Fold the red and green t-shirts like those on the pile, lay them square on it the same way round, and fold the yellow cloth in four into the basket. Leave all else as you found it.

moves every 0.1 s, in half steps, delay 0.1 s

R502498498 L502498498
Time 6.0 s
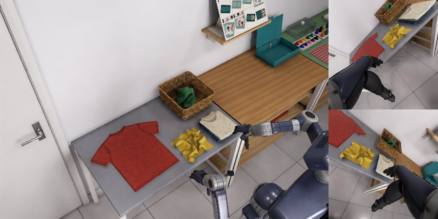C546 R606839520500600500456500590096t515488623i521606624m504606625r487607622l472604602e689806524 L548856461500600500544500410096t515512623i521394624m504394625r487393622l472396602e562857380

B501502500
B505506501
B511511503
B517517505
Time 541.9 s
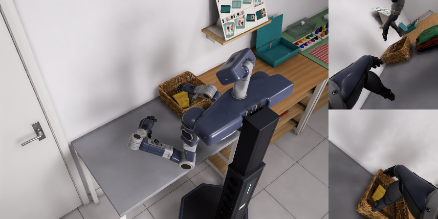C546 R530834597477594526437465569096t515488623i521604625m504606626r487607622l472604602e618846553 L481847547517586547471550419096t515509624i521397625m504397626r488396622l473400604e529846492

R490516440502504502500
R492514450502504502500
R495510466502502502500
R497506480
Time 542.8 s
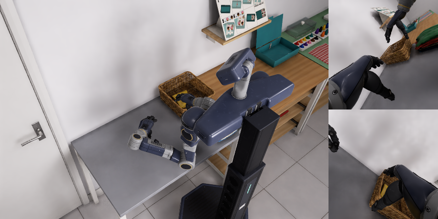C546 R527837584476593529439463570096t515488623i521604625m504606626r487607622l472604602e620846550 L481847547517586547471550419096t515509624i521397625m504397626r488396622l473400604e529846492

hold
hold
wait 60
B498501500
B490506500
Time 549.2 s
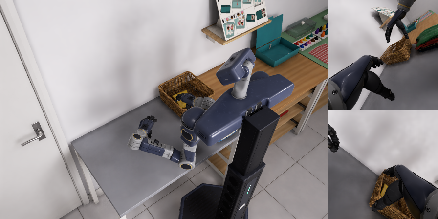C546 R527837584476593528439463570096t515488623i521604625m504606626r487607622l472604602e620846549 L481847547517586547471550419096t515509624i521397625m504397626r488396622l473400604e529846492

B479513500
B468520501
B459525502
B452529502
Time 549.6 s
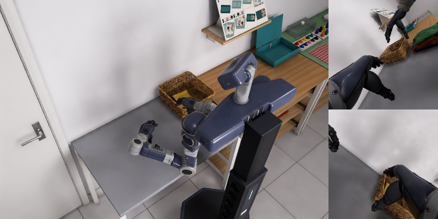C546 R528837569476593528439463570096t515488623i521604625m504606626r487607622l472604602e621846534 L482846532517587547471550418096t515509624i521397625m504397626r488396622l473400604e531846476

B448531501
B447532501
B449530501
B454527501
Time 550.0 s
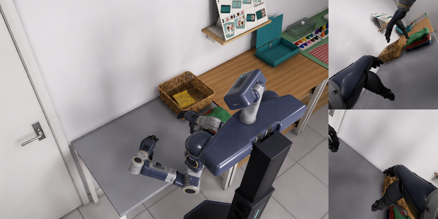C546 R530837541476593528439462570096t515488623i521604625m504606626r487607622l472604602e622846508 L484846505517586547471550419096t515509624i521397625m504397626r488396622l473400604e533846450

B462523501
B471518501
B482511501
hold
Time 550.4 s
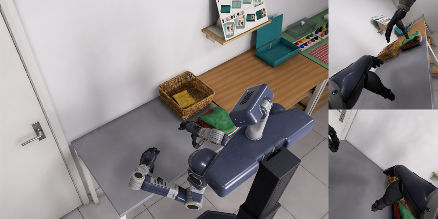C546 R531837525475593529439462569096t515488623i521604625m504606626r487607622l472604602e624846493 L485846488517586548472551419096t515509624i521397625m504397626r488396622l473400604e534846434

hold
hold
hold
hold
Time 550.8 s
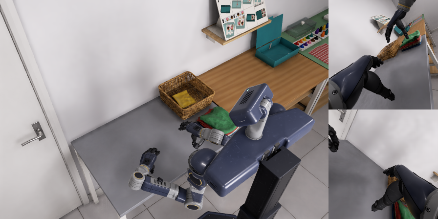C546 R531838527476593528439463570096t515488623i521604625m504606626r487607622l472604602e623846493 L485847490517587547472550418096t515509624i521397625m504397626r488396622l473400604e534846434

hold
hold
hold
hold
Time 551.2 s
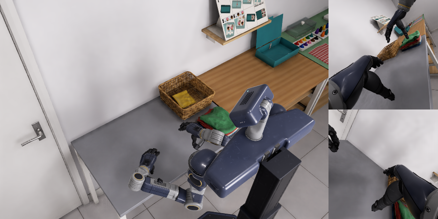C546 R531837526475593528439463570096t515488623i521604625m504606626r487607622l472604602e624846493 L485847489517586547472550418096t515509624i521397625m504397626r488396622l473400604e534846434

hold
hold
hold
hold
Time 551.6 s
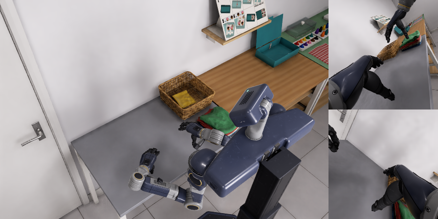C546 R531837526475593528439463570096t515488623i521604625m504606626r487607622l472604602e624846493 L485847489517586547472550418096t515509624i521397625m504397626r488396622l473400604e534846434

hold
hold
hold
hold
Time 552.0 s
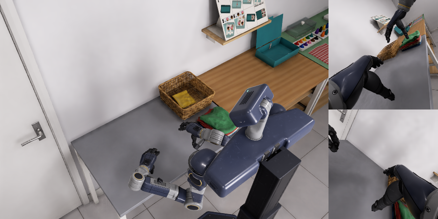C546 R531837526476593528439463570096t515488623i521604625m504606626r487607622l472604602e624846493 L485847489517586547472550418096t515509624i521397625m504397626r488396622l473400604e534846434

hold
hold
hold
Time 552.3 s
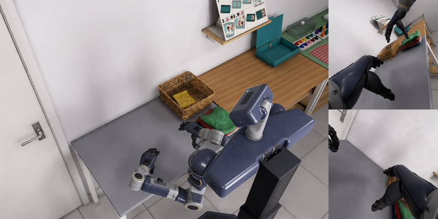C546 R531837526475593528439463570096t515488623i521604625m504606626r487607622l472604602e624846493 L485847489517586547472550418096t515509624i521397625m504397626r488396622l473400604e534846434

hold
hold
hold
hold
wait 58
done
